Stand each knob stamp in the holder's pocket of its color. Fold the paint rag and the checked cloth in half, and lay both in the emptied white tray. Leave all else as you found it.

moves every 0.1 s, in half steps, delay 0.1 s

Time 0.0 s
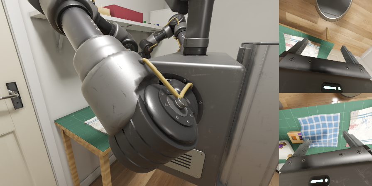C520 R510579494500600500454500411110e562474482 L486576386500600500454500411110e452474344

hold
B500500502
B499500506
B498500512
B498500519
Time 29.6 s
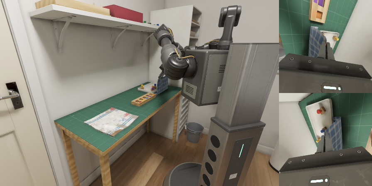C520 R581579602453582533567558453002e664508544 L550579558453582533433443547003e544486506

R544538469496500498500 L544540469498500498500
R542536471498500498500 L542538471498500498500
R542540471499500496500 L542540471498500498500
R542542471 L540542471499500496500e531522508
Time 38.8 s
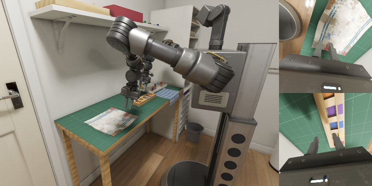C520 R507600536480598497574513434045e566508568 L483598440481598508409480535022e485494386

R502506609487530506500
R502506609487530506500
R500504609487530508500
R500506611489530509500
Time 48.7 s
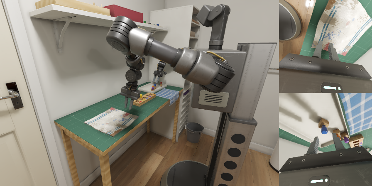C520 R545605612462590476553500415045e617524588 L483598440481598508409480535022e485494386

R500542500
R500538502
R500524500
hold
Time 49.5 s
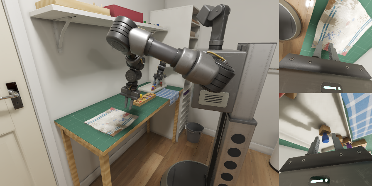C520 R545613612463590476553500415034e615528588 L483598440481598508409480535022e485494386

hold
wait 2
R500496500
R500474500500502500500
R500446498500504500500
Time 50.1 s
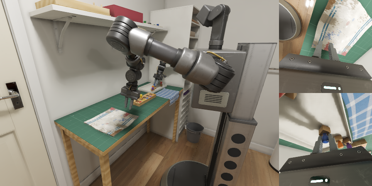C520 R545613612463590476553500415020e615528588 L483598440481598508409480535022e485494386

R497418492502506500500
R491408477500508500500
R477432445500512500500
R465470415500514498500
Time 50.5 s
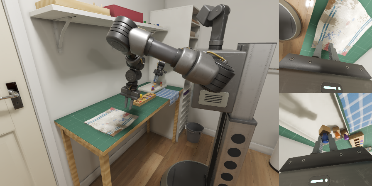C520 R544599610462590479550500413020e620523588 L483598440481598508409480535022e485494386

R459492400500514500500
R457498396498514500500
R459500396498514500500
R459500396500514500500
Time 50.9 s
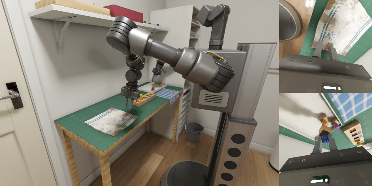C520 R536595591460590483540500408020e623524588 L483598440481598508408480535022e485494386

R459500396500514502500e468492500
R457500394500514502500e452486498
R459500396498514500500e440484496
R459500396498514500500e428484493
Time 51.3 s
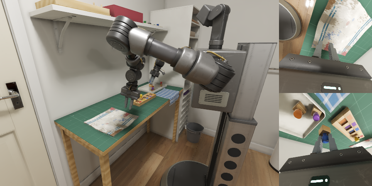C520 R528595569458590487530501405020e616522588 L483598440481598508409480535022e485494386

R459500396500514500500
R459500396500514500500
R459500398500514500500
R461502400498514500500
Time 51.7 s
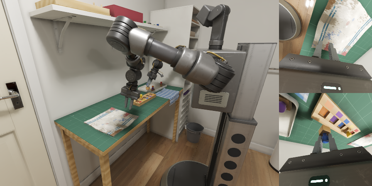C520 R519595548457590492521501402020e599519585 L483598440481598508409480535022e485494386

R468516417500512500500e406490466
R477530441500510500500e427498470
R488542468500508500500
R497544490
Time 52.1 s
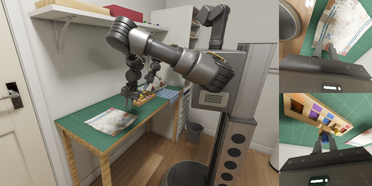C520 R512598530457590495512501401020e579517578 L483598440481598508408480535022e485494386

R502530500
hold
hold
hold
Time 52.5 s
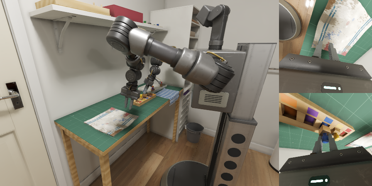C520 R512604529457590496510500400020e577521578 L483598441481598508409480535022e485494386

R500498500500502500500
hold
R498502500
R496508499498502502500
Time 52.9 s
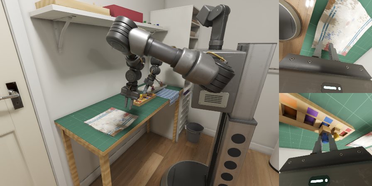C520 R512604529457590496509500400020e577521578 L483598440481598508409480535022e485494386

R496514499
R500518500
R500520500
R500520500
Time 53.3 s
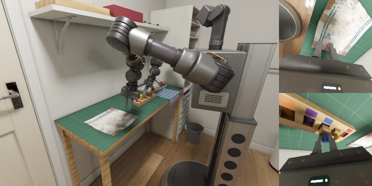C520 R511607529456590496508499400020e576523578 L483598440481598508409480535022e485494386

R500516500
hold
hold
R500502500500500500525
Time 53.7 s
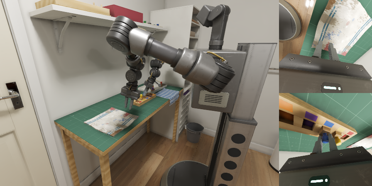C520 R511610529456590496508499400020e576525578 L483598440481598508409480535022e485494386

hold
hold
hold
hold
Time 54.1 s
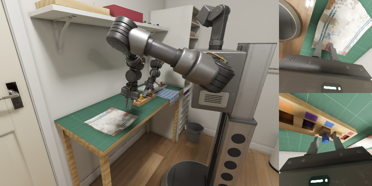C520 R511610529456590496508499400045e576525578 L483598440481598508408480535022e485494386

hold
R500496500
R500478500
R501458504
R513452528
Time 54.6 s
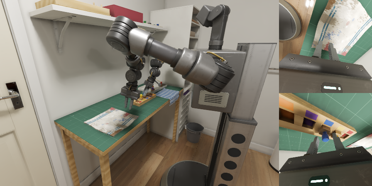C520 R511607529456590496508499400045e577524578 L483598440481598508408480535022e485494386

R525462554
R536482577e585494531
R543498588e593506530
R544506593e597512527
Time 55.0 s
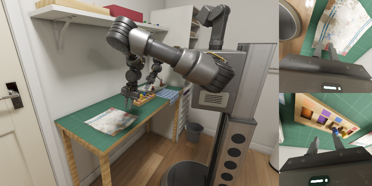C520 R517601541456590496508499400045e588521582 L483598440481598508409480535022e485494386

R544508593
R544508593
R544508593
R542508592
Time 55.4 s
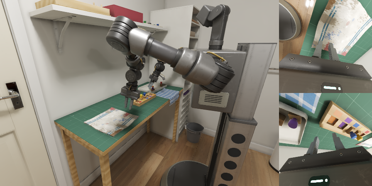C520 R526602560456590496508499400045e609524587 L483598440481598508408480535022e485494386

R541506588
R533504571
R524504549
R511502526
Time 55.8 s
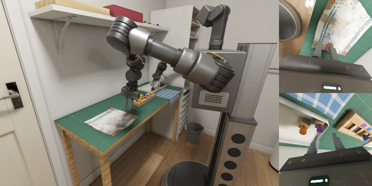C520 R534604577456590496508499400045e623527588 L483598441481598508409480535022e485494386

hold
hold
hold
hold
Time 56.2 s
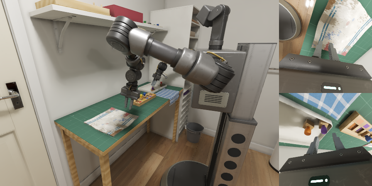C520 R535604579456590496508499400045e625528588 L483598440481598508408480535022e485494386

R500518500
R500536502502500500500
R500546502
R500540500
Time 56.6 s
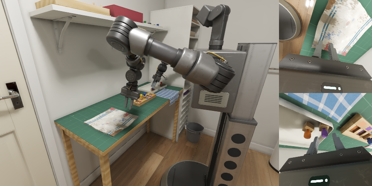C520 R535609579456590497508500400045e624529588 L483598440481598508409480535022e485494386

R502526500e494500501 Le500500500
hold
hold
R502498498500500498460
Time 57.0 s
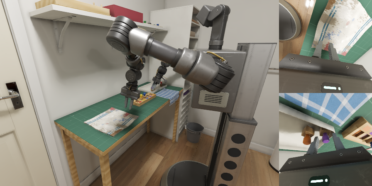C520 R535613579456590497508500400045e623529588 L483598440481598508409480535022e485494386

R500500500500500500460
R500500500500500500460
R500500500500500500463
hold
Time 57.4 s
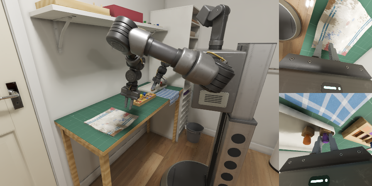C520 R535613579456590497508500400021e623529588 L483598440481598508409480535022e485494386

hold
R500496500
R500478500
R499456494500504500500
R489446472500508500500
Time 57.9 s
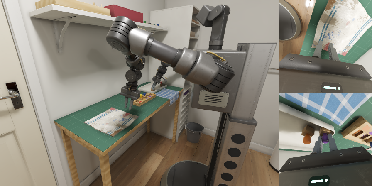C520 R535612579456590497508500400020e623529588 L483598440481598508409480535022e485494386

R479450445500510500500
R470468423500510500500
R465488411500510500500
R464500405500512500500e410478492
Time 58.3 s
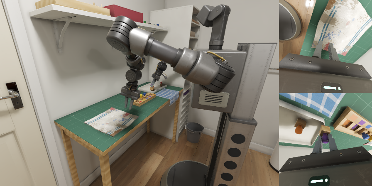C520 R531602570456590500502500400020e619526588 L483598440481598508409480535022e485494386

R464502405500512500500e399480487
R464500407500512500500e394478480
R467500411498512500500
R475506432500510500500
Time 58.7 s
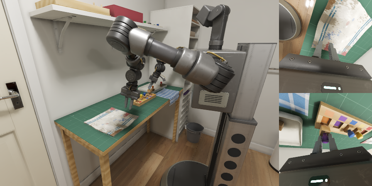C520 R523602550456590504493501400020e599522585 L483598440481598508409480535022e486494386

R482512453500508500500
R493510477
hold
hold
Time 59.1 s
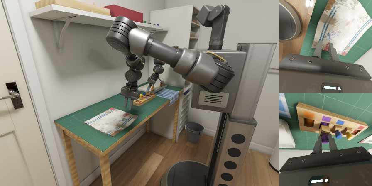C520 R519604540457590506487501401020e585521581 L483598440481598508408480535022e486494386

hold
R498506502
R496512501
R498518502500502500500
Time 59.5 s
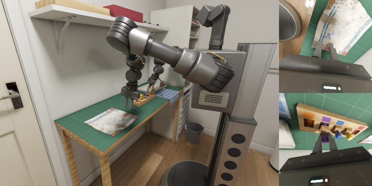C520 R519604540456590506488500401020e585521581 L483598440481598508409480535022e485494386

R500520502
R502522500
R500520500
hold
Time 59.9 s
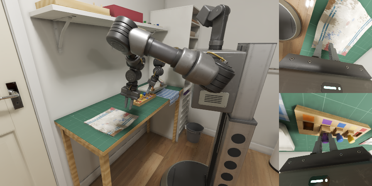C520 R519608540457590506487500401020e584524581 L483598440481598508409480535022e486494386

hold
hold
R500502502500500500525
hold
hold
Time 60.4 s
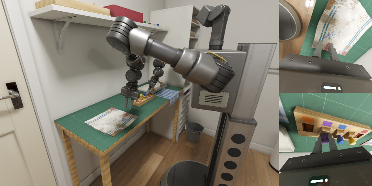C520 R519610540457590506487500401020e584525581 L483598440481598508409480535022e485494386

hold
hold
hold
R500486498
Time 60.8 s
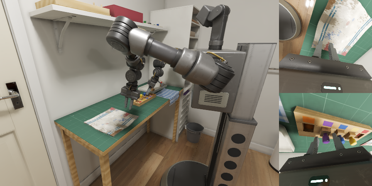C520 R519610540457590506487500401045e584525581 L483598440481598508408480535022e485494386

R500466498
R504452515
R514456544
R523472572500502500500e581490525
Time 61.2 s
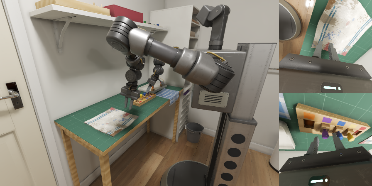C520 R519604541456590506487500401045e586522582 L483598440481598508408480535022e486494386

R529490590e592504524
R532504599500502500500e592512520
R531508601500502500500
R532506599500502500500
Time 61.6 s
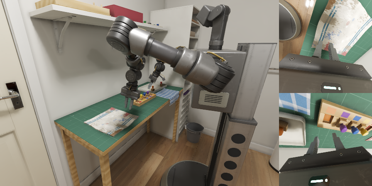C520 R525601558457590506486500401045e604522586 L483598441481598508409480535022e485494386

R534506599500502500500
R532506597500502500500
R530506597500502500500
R527506586
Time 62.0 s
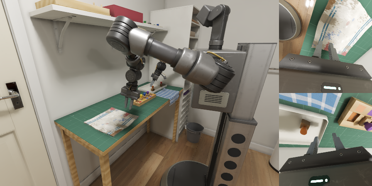C520 R532603579457590506485500401045e620526588 L483598440481598508409480535022e485494386

R522504565500502500500
R513502540
R506500517502502500500
hold
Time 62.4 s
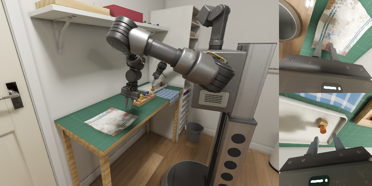C520 R536604593457590507484499401045e626528588 L483598440481598508409480535022e485494386

hold
hold
hold
R498520500
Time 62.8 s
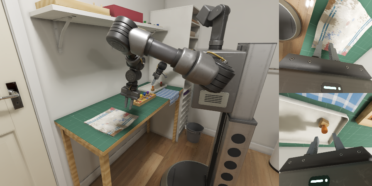C520 R536604593457590508483500401045e626528588 L483598440481598508409480535022e485494386

R498538500
R500546500
R500540500
R500524500
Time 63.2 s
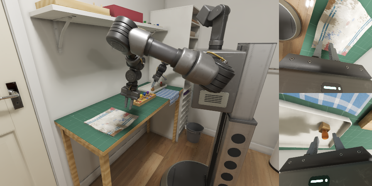C520 R536611594457590508483500401045e625529588 L483598440481598508409480535022e485494386

R500508498
hold
R500500498500500500460
R500500500500500500460
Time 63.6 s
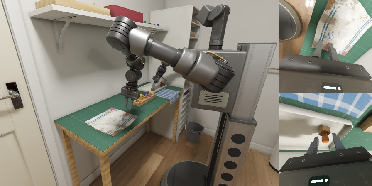C520 R536613593457590508483500401045e624530588 L483598440481598508409480535022e485494386

R500500500500500500460
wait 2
R500498500
R500498500500500500460
R500500500500500500472
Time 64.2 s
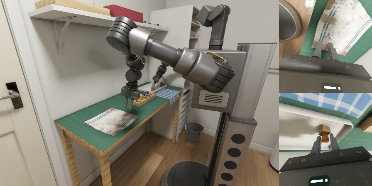C520 R536613593457590508483500401022e624530588 L483598440481598508409480535022e485494386

Re498492500 Le500500500
hold
R500496500
R500478500500498500500
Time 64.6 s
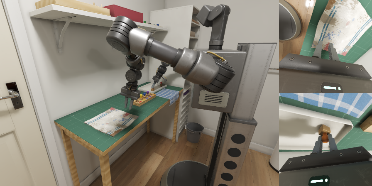C520 R536613593457590508483500401020e624529588 L483598440481598508409480535022e485494386

R499456494500496500500
R494446469500490500500
R488448440500486500500
R483470415500484500500
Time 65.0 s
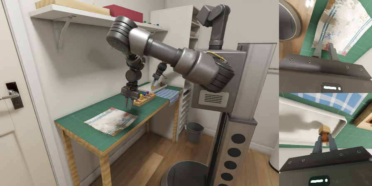C520 R536605589456590505488500401020e625528588 L483598441481598508409480535022e485494386

R478488402500484500500
R479500396498482500500
R479500398498482500500e452488500
R481500399500482500500e442482496
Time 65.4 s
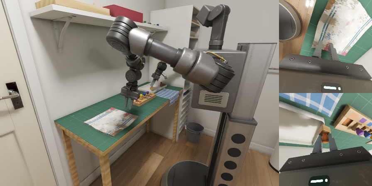C520 R531602570456590500500500400020e620526588 L483598440481598508408480535022e485494386

R482502403500484500500
R486506424500486500500
R489510448498488500500
R495510475
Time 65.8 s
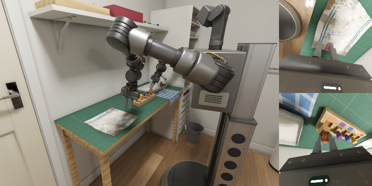C520 R528603552456590496511501401020e608524587 L483598440481598508408480535022e486494386

R499504492
hold
hold
R498512500
R498524500502498500500
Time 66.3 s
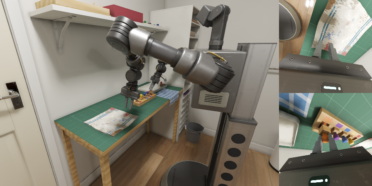C520 R527604550456590494512500401020e606524587 L483598440481598508409480535022e485494386

R500530500
R500526500
R500516500
hold
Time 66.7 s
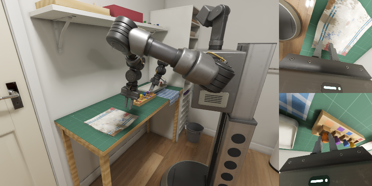C520 R527609550456590495513500401020e605527587 L483598440481598508409480535022e485494386

hold
R500502500500500498525
hold
hold
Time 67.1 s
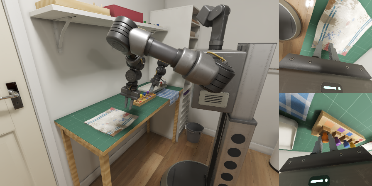C520 R527610550456590495513500401020e605527587 L483598440481598508409480535022e485494386

R500500500
hold
hold
R500484500500504500500
